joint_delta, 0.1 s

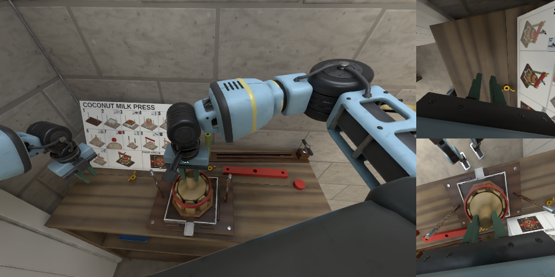R joints 113 21 -102 107 92 -79 -74, 410 -42 194, 0 0 -100, 34 94 0, 27. L joints 108 40 -113 76 -84 69 -98, 563 308 110, 0 1 -100, 73 -68 -1, 18. Torso joints 475. Base. Head -16 45. Camera 144 -22 618, 68 -19 -71, -27 -96 0

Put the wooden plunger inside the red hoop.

R481497482496475519504473 L503501500503499501501500
